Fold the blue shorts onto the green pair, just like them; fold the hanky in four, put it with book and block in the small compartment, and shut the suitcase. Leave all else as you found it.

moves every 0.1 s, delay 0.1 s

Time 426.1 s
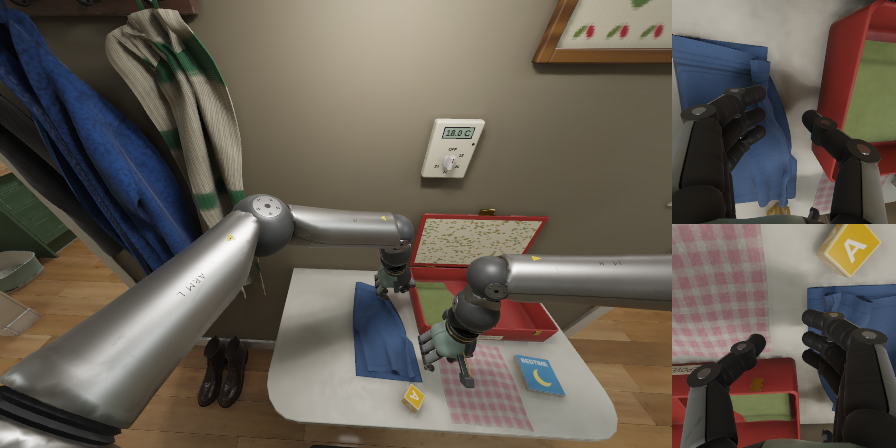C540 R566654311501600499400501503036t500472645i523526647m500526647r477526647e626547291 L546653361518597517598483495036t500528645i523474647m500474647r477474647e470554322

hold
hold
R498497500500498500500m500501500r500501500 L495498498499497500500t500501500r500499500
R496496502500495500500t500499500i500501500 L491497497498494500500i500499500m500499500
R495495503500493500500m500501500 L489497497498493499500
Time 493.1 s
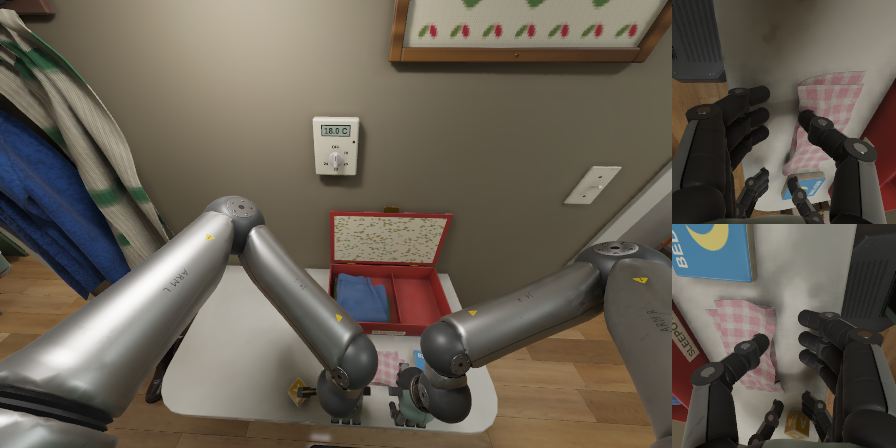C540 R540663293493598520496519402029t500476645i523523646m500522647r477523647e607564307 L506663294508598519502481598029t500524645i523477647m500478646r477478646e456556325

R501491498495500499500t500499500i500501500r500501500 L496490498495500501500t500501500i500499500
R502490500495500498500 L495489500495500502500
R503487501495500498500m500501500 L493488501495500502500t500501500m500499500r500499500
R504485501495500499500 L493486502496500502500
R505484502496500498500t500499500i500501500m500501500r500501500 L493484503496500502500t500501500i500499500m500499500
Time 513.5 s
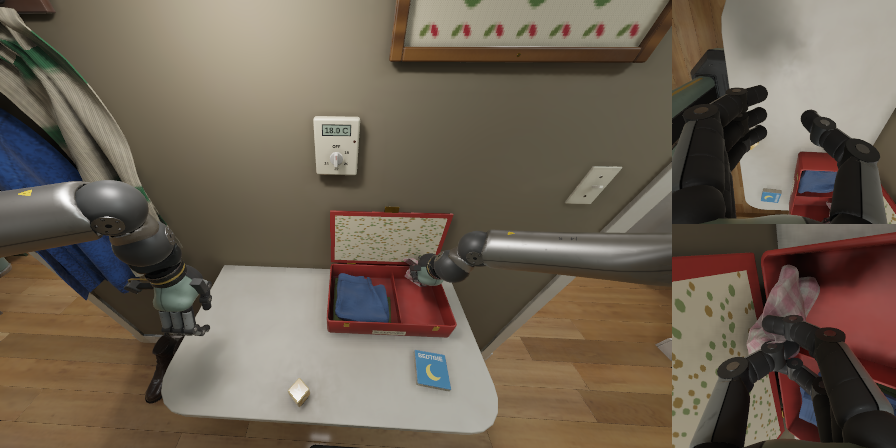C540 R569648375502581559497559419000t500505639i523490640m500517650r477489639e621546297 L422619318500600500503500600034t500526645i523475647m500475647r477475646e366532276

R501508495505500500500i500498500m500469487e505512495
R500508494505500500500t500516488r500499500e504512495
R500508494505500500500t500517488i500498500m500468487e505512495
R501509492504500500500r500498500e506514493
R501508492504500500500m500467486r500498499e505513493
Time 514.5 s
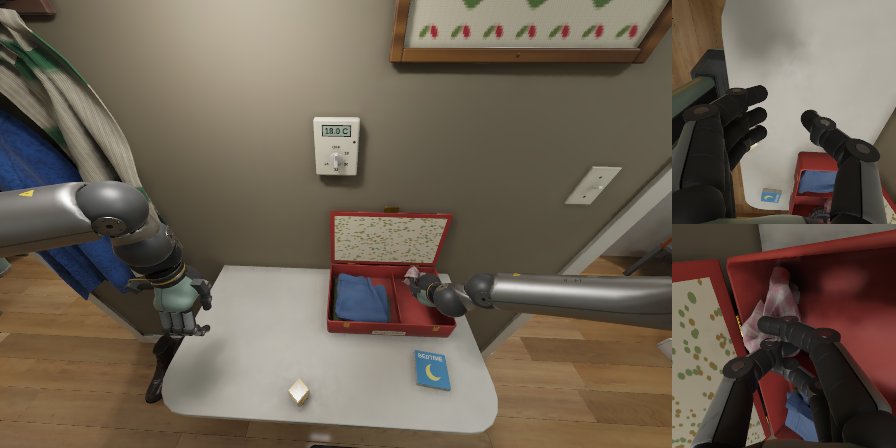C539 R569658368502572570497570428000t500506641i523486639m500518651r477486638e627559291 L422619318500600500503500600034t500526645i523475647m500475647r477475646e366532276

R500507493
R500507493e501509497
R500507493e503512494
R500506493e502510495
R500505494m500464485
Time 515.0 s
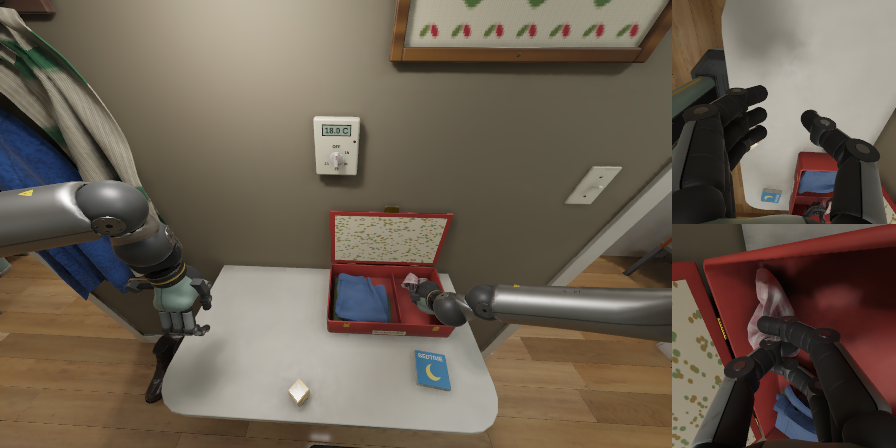C540 R569662365502572570497570428000t500506641i523486638m500519651r477485638e628563289 L422619318500600500503500600034t500526645i523475647m500475647r477475646e366532276

R499505495t500519485
R499505495499500500500
R500505495
R500504495499500500500
R500503495498500500500
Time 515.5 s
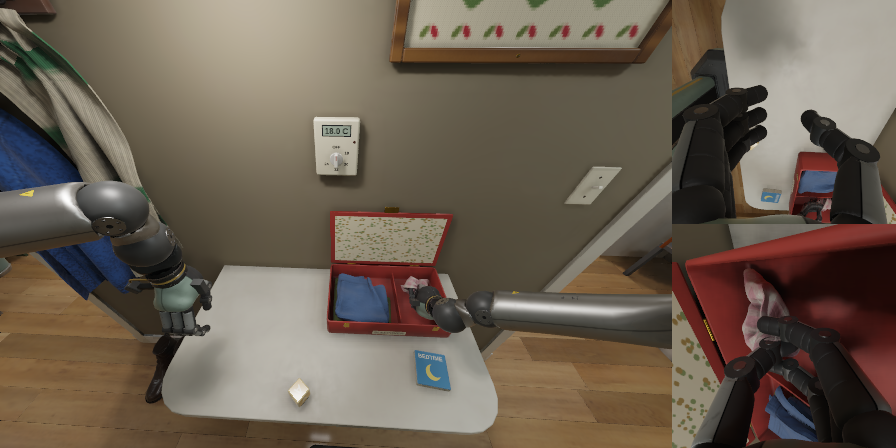C540 R569665363502573569497569427000t500506641i523486638m500518652r477485638e628565288 L422619319500600500503500600034t500526645i523475647m500475647r477475646e366532276

R500502496498500500500
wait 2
R500500499m500468486
Rt500516489i500503502r500504502
Rt500497499i500517506m500483492r500517506
Rt500479504i500529508m500498495r500525507
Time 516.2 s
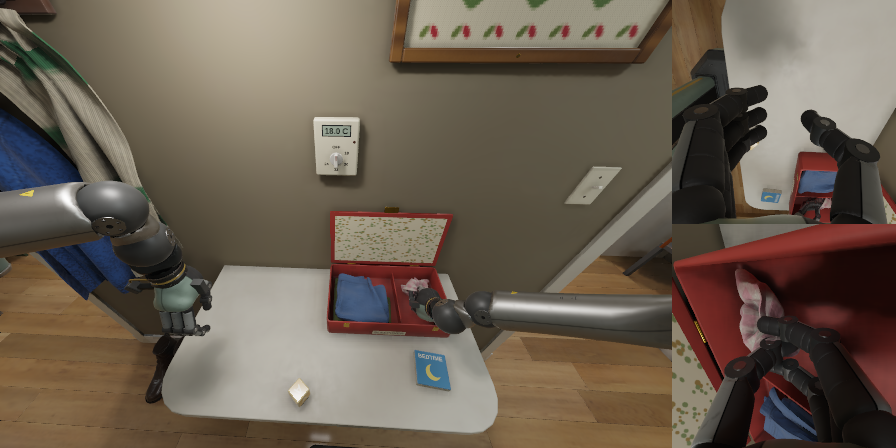C539 R569666362503574567497567426000t500506641i523486639m500519652r477486639e628565289 L422619319500600500503500600034t500526645i523475647m500475647r477475646e366532276

R501499499499500500500t500473505i500525505m500503495r500527505
R501498499t500471503i500520503m500505496r500520503
R500498499499500500500t500483501i500512502r500514502
Rt500480501i500499500m500497499r500499500
R500498498499500500500t500476501i500488497m500488497r500488497
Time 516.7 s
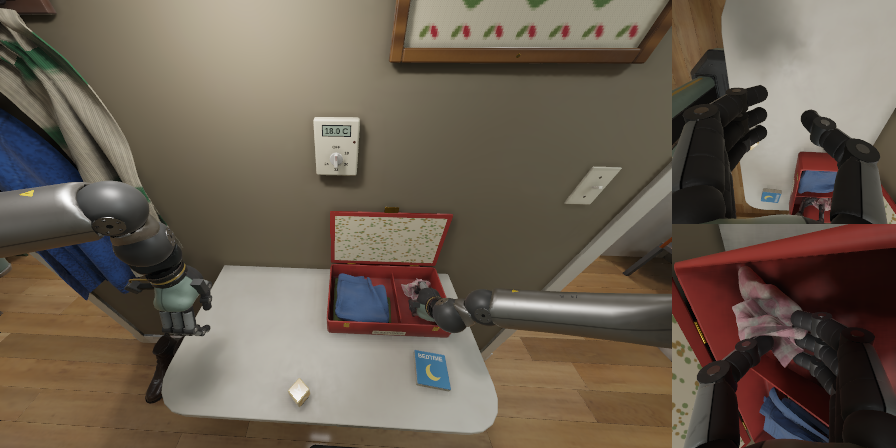C539 R569666361503575566497566425025t500478645i523517646m500521646r477517646e628565289 L422619319500600500503500600034t500526645i523475647m500475647r477475646e366532276

R500498498498500500500t500510494i500470493m500467494r500470494
R500498498498500500500t500515494i500479497m500476497r500479497
R500499497497500500500t500507499i500515502m500512502r500515502
R500499496496500501500t500501501i500525503m500524503r500525503
R500498494494500501500t500497502i500504503m500504503r500504503
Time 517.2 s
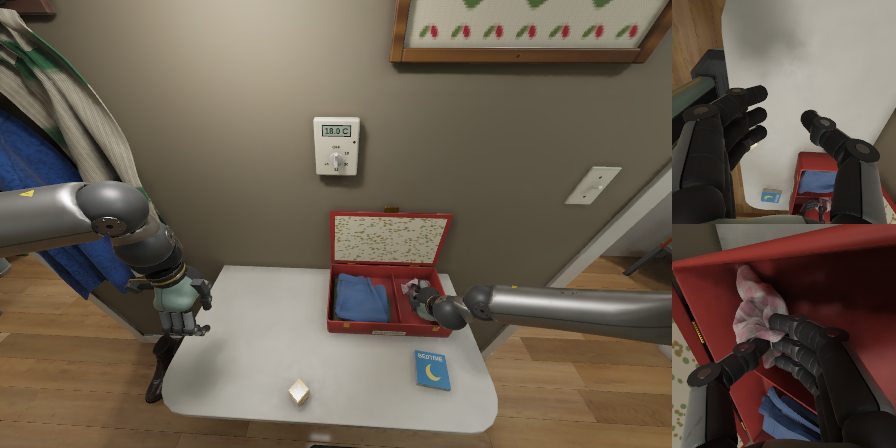C539 R569666361503577563497563423005t500477643i523499644m500499644r477499644e628564289 L422619319500600500503500600034t500526645i523475647m500475647r477475646e366532276

R500498493492500500500t500503500i500489500m500489500r500488500
R499497492491500500500t500502500m500486499r500486499
R500497492490500500500i500493499m500493499
R500497492490500501500i500503500m500503500r500503500
R500498493490500501500t500505501i500509501m500509501r500509501
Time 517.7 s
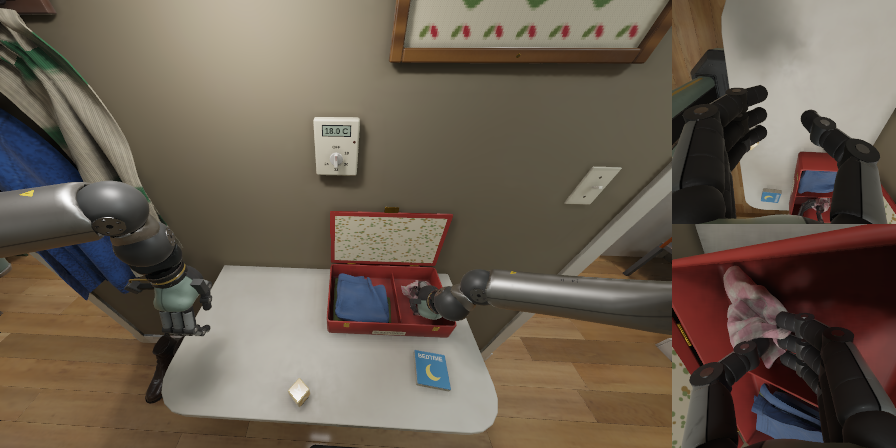C539 R568665357502586552497552414007t500476644i523501646m500502646r477501646e626562291 L422619319500600500503500600034t500526645i523475647m500475647r477475646e366532276

R500496494491500500500t500503501i500516501m500516501r500516501
R500494495491500500500t500506500i500511500m500510500r500511500
R500493495490500500500t500501500i500510500m500509500r500510500
R499491496490500500500t500501500i500503500m500503500r500503500
R499490496490500501500t500497500i500505500m500505500r500505500
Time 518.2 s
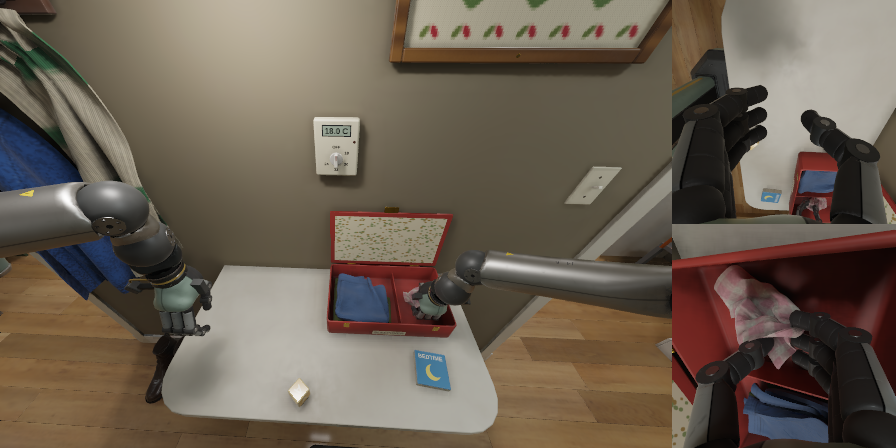C539 R569663354501593535497535407017t500481645i523516646m500515647r477516646e624559294 L422619318500600500503500600034t500526645i523475647m500475647r477475646e366532276

R500490496491500501500t500499500i500502500m500502500r500502500
R500489496492500500500t500496500i500505500m500505500r500505500
R500488495493500500500t500499500i500501500m500501500r500501500
R500488494494500500500t500495500i500504500m500504500r500504500e496491505
R500487494495500500500t500498500i500501500m500501500r500501500e497490504
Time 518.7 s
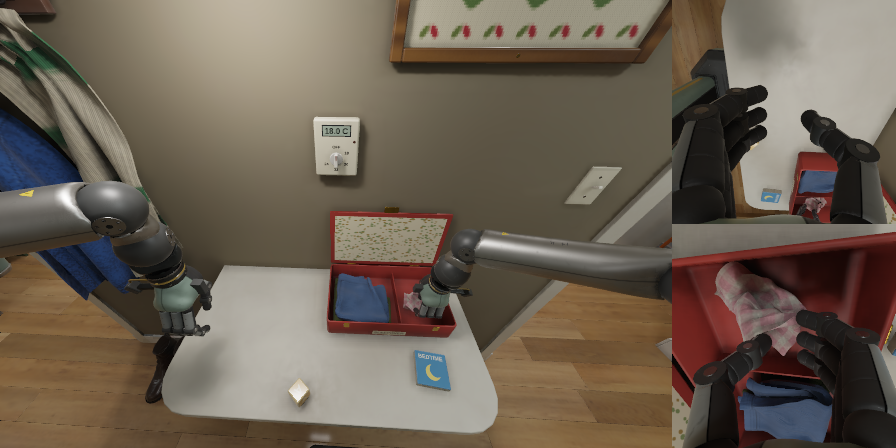C540 R568658352501598520496520402025t500478645i523521647m500521647r477521647e621555297 L422619318500600500503500600034t500526645i523475647m500475647r477475646e366532276

R500487494495500500500t500495500i500504500m500504500r500504500e497492504
R500486494495500500500t500499500i500501500m500501500r500501500e498492502
R500486494495500500500t500496500i500504500m500504500r500504500
R500484494496500500500t500499500i500501500m500501500r500501500
R500483493496500500500t500496500i500504500m500504500r500504500
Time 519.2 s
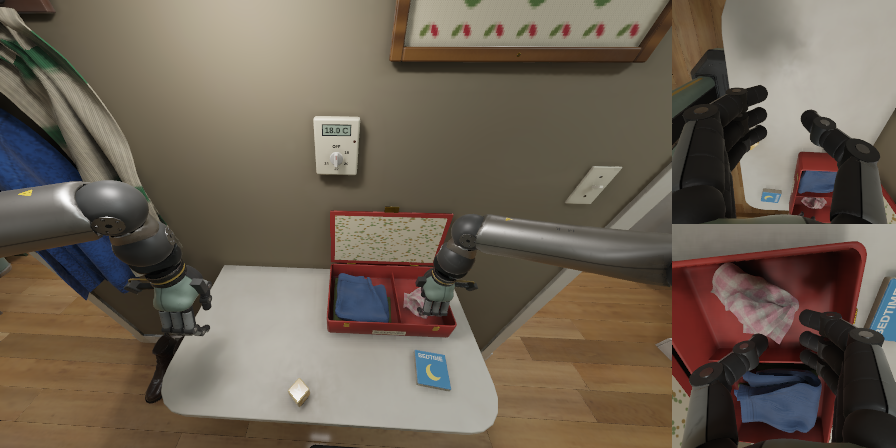C540 R568651349501599511496511401032t500474645i523524647m500524647r477524647e620550298 L422619318500600500503500600034t500526645i523475647m500475647r477475646e366532276

R500482493497500500500t500499500i500501500m500501500r500501500
R499482493498500501500t500496500i500504500m500504500r500504500
R500483493498500500500t500493500i500507500m500507500r500507500e500486499
R500489495i500506500r500506500
hold
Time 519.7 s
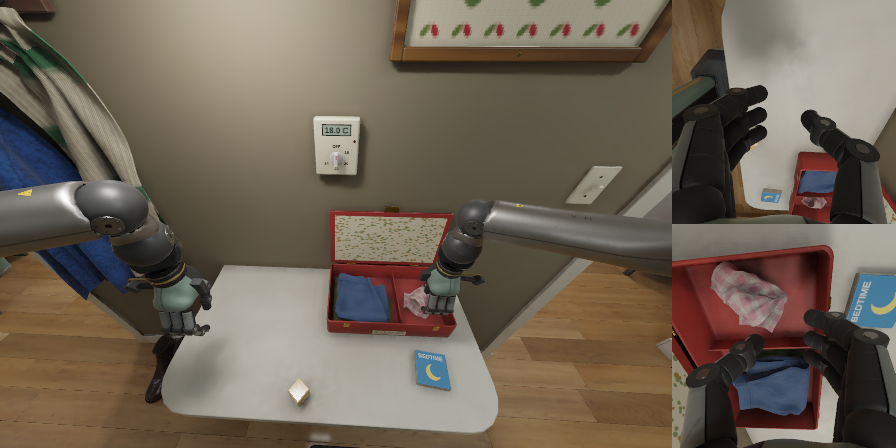C540 R568641345500600506496506400042t500470645i523529647m500529647r477529647e621544297 L422619318500600500503500600034t500526645i523475647m500475647r477475646e366532276

hold
R501499499
R501499499500501500500
R500499501500504500500
R500499503500507500500
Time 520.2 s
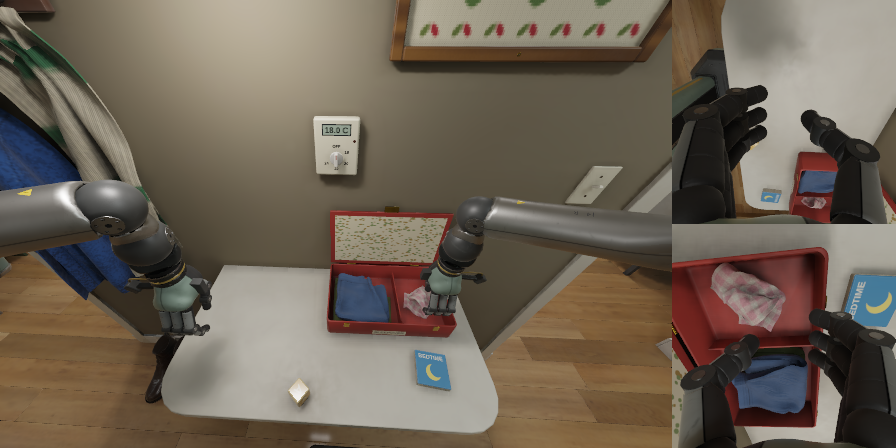C540 R568640345501600505496505400050t500466645i523533647m500533647r477533647e621543297 L422619318500600500503500600034t500526645i523475647m500475647r477475646e366532276

R500500504500508499500
R500500504500509499500
R500500504500510499500e492495507
R501500505500511499500e491489507
R501500505500512499500
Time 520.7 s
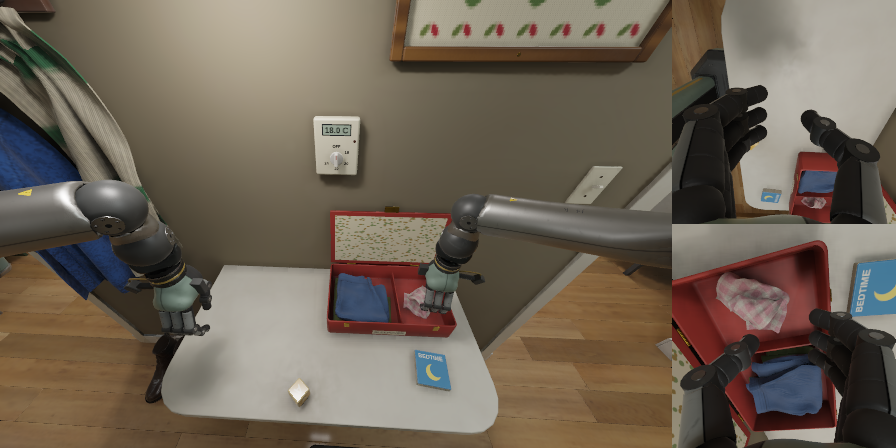C540 R568641347503600505481505402050t500466645i523533647m500533647r477533647e618543300 L422619318500600500503500600034t500526645i523475647m500475647r477475646e366532276

R501500505500512499500
R500500506500512499500
R501501506500513499500e490497508
R501501505500514499500e487492509
R501500506500514499500
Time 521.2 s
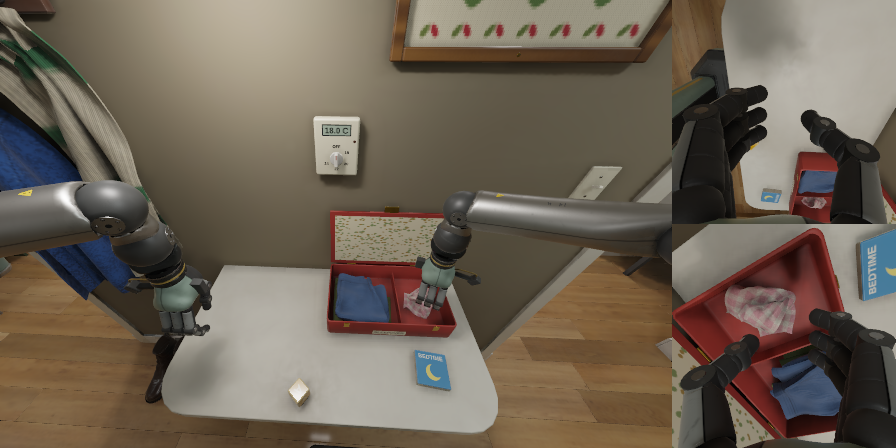C540 R568642351506600503459506409050t500465645i523533647m500533647r477533647e614541303 L422619318500600500503500600034t500526645i523475647m500475647r477475646e366532276

R501501506500514498500
R501502505500514498500
R501502506500515499500
R501502506500515499500e488498508
R501502506500516498500e485493509
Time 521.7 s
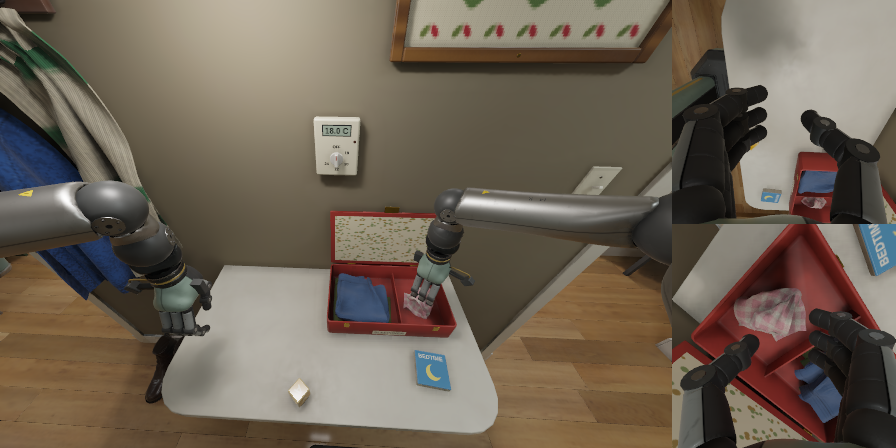C540 R569643355509600501436507423050t500465645i523533647m500533647r477533647e609541306 L422619318500600500503500600034t500526645i523475647m500475647r477475646e366532276

R501502506500516498500
R501503505501516498500
R502504506502517497500
R503505506503519497500
R502506505503519497500
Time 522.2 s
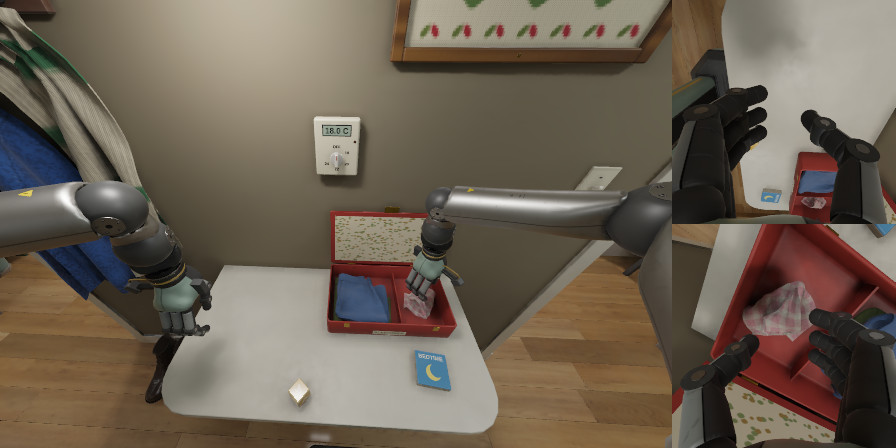C540 R569645359513599499416511447050t500465645i523533647m500533647r477533647e604541310 L422619318500600500503500600034t500526645i523475647m500475647r477475646e366532276

R502507505503518496500
R502507506503517496500e486503508
R501508505503516496500e484498508
R502508504504515496500e486501507
R502509503503513497500e489508506
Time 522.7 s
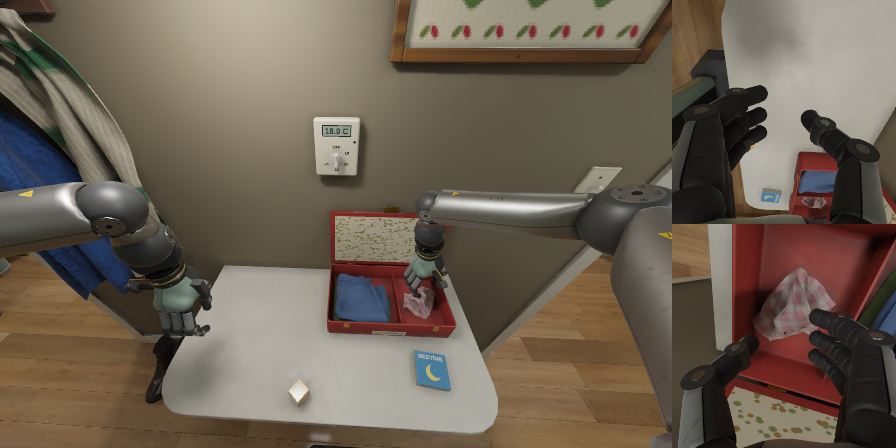C540 R570649362520598499404519478050t500465645i523533647m500533647r477533647e598543313 L422619318500600500503500600034t500526645i523475647m500475647r477475646e366532276

R502509502502511498500e491509505
R502509502502509498500
R502510501502506498500
R502510500502504499500
R501510500501503499500
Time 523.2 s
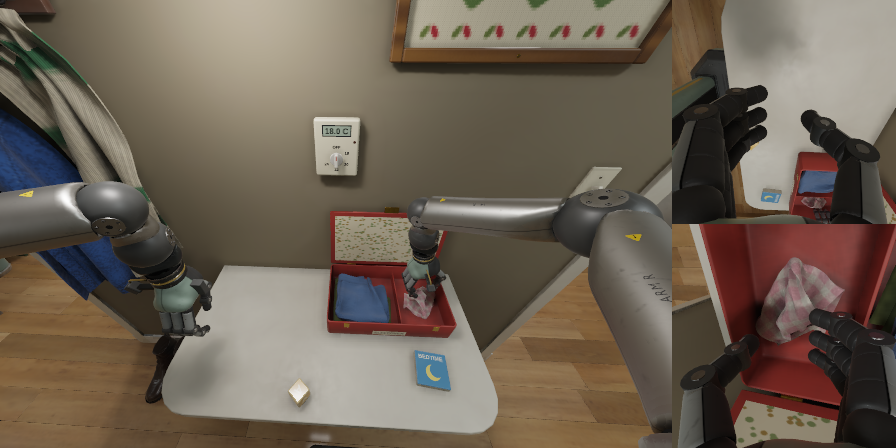C540 R571654364524597499403524498050t500465645i523533647m500533647r477533647e594547315 L422619318500600500503500600034t500526645i523475647m500475647r477475646e366532276

R501511500501502499500
R501512500501502499500
R502512499
R501513499500501500500
R501512499500501500500
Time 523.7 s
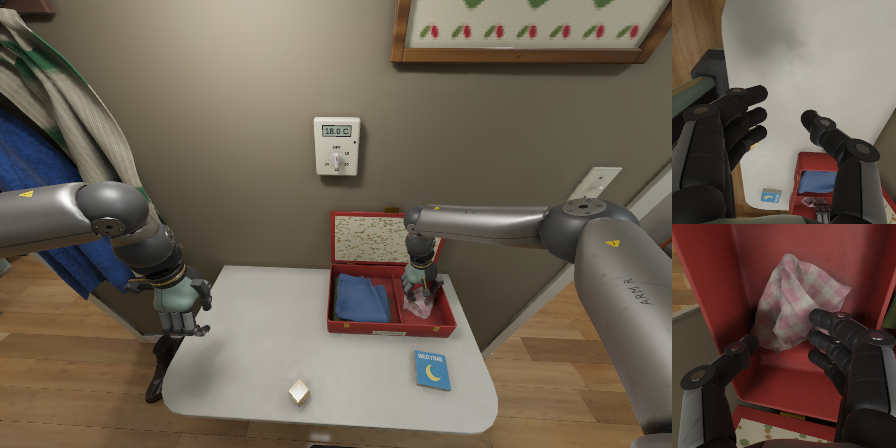C540 R571661364526597499403526502050t500465645i523533647m500533647r477533647e592551316 L422619318500600500503500600034t500526645i523475647m500475647r477475646e366532276

R501511499
R501511499
R501509499501501500500
R501506499
hold
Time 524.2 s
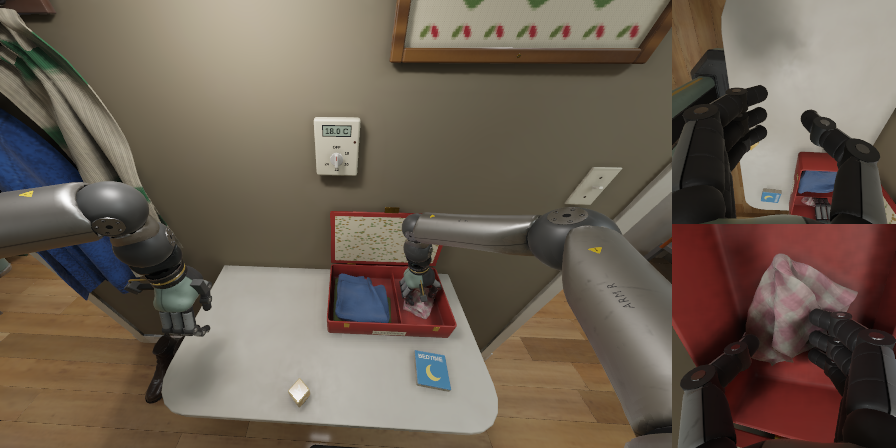C540 R571667364526597499403526504050t500465645i523532646m500533647r477533647e590556317 L422619318500600500503500600034t500526645i523475647m500475647r477475646e366532276

Ri500502500m500501500
hold
R502502499500500499500t500502500i500500501m500499500r500498500
Rt500503500i500500501
R503501499t500509498i500497500m500496500r500496499
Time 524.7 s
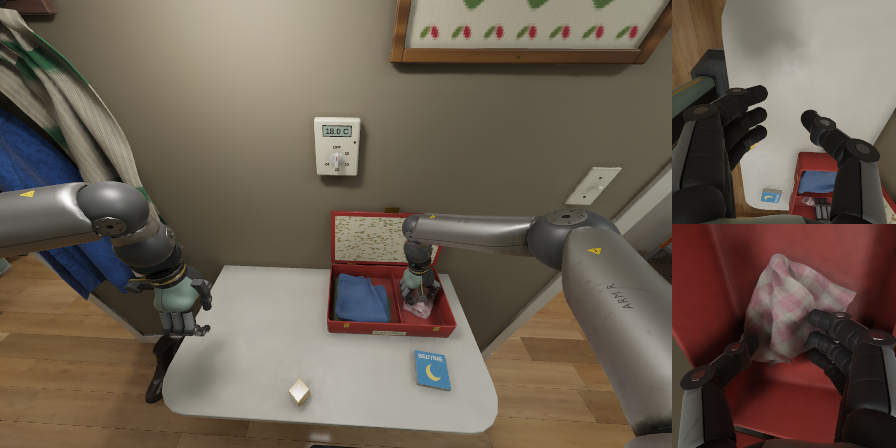C539 R571667365526597499403526504048t500466645i523531646m500532646r477532647e590556317 L422619318500600500503500600034t500526645i523475647m500475647r477475646e366532276

R503500499t500503500i500498501m500498501r500497500
Rt500504500i500496500m500496500r500495500
R503500498t500504500i500496500m500496500r500496500
Rt500504500i500496500m500495500r500496500
Rt500504499i500499500m500498500r500498500
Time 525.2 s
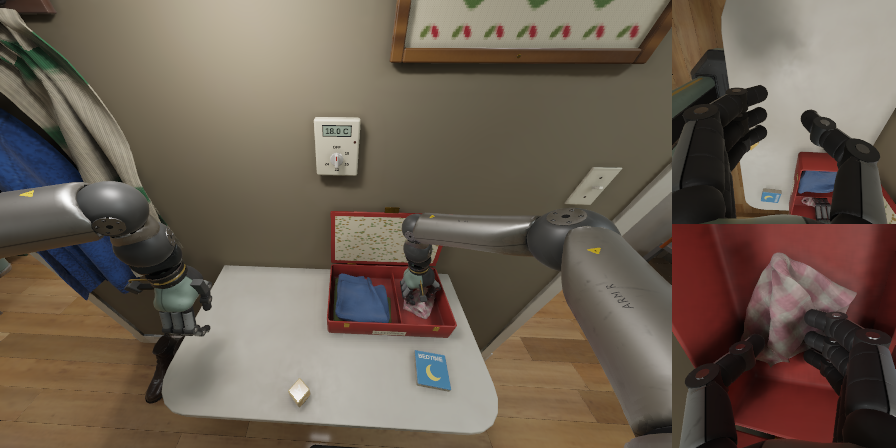C540 R572667364526597499404526504038t500472645i523528646m500528646r477527646e590556317 L422619318500600500503500600034t500526645i523475647m500475647r477475646e366532276

Rt500510497i500495499m500495499r500494499
Rt500500501i500498500m500498500r500499500
Rt500502500r500499500
Rt500505499i500497500m500497500r500497500
Rt500509497i500495499m500495499r500495499
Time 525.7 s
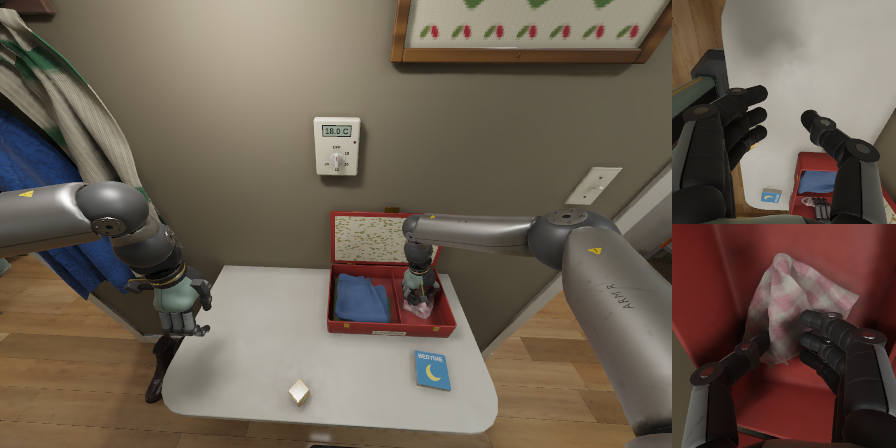C540 R572667364526596499404526504029t500477644i523524646m500524646r477523646e590556317 L422619318500600500503500600034t500526645i523475647m500475647r477475646e366532276

Rt500515495i500492498m500491498r500492498
Rt500516494i500491498m500490497r500490497
R501500499t500517493i500489498m500489497r500489497
Rt500516493i500489497m500489497r500489497
R502500499i500491498m500491498r500491498
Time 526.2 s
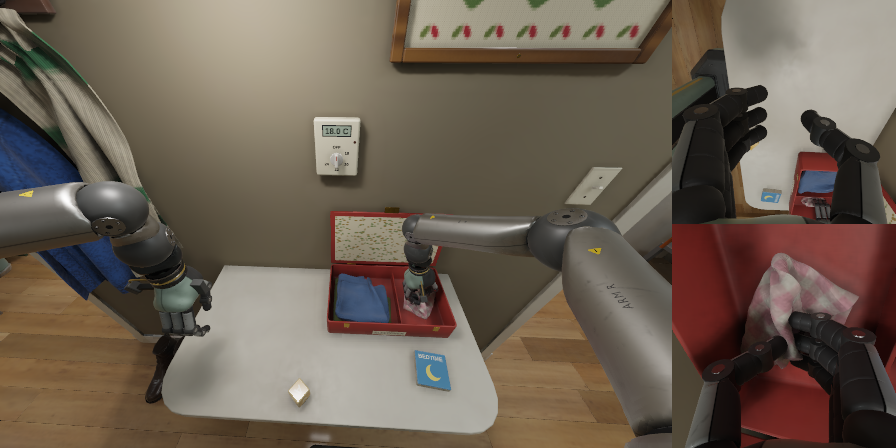C540 R572668364526596499404526504000t500495638i523512643m500513644r477510643e590556317 L422619318500600500503500600034t500526645i523475647m500475647r477475646e366532276

Rt500512494i500493498m500488496r500493498
R501500499t500511495i500495499m500486496r500495499
Rt500512494i500495499m500484495r500496499
R500500499t500513493i500495498m500482494r500496499
R501501499t500513493i500494498m500481493r500495499
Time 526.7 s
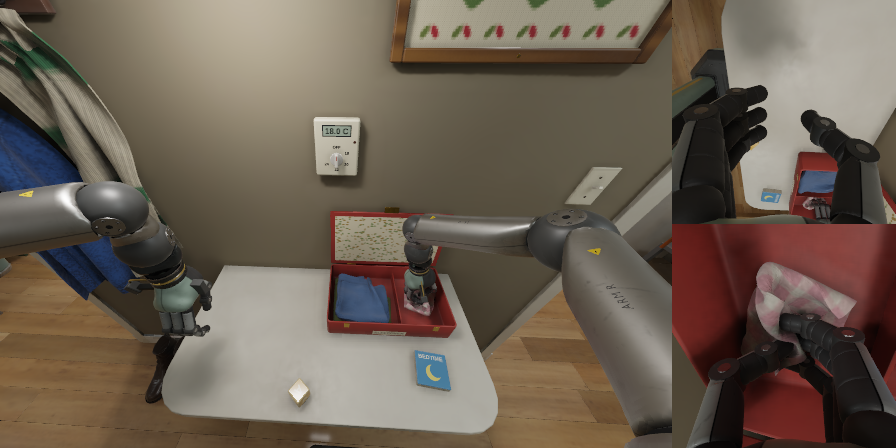C540 R572668364526596499404526504000t500500637i523504642m500516646r477501641e590556317 L422619318500600500503500600034t500526645i523475647m500475647r477475646e366532276

Rm500480492
Rt500513493i500496499m500479492r500497499
Rt500513492i500496499m500478492r500498499
Rt500513492i500496499r500498500
Rt500514492
Rm500477491r500498500
Rt500514491i500496498m500476491
Rr500498499
